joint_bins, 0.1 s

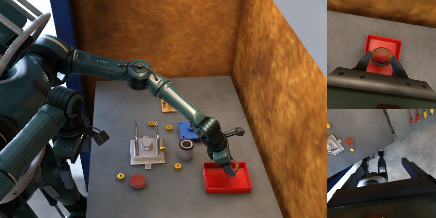R joints 132 53 -96 126 -53 98 -106, 299 -186 366, 0 0 -100, 0 -100 0, 110. L joints 82 8 -105 40 -105 55 -130, 708 139 75, 46 8 -89, 16 -99 -1, 57. Torso joints 451. Base. Camera 610 -768 1105, -12 74 -66, 98 17 2

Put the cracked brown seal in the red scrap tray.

128 128 128 128 128 128 128 255 128 127 128 126 129 128 126 109 128 128 128 128
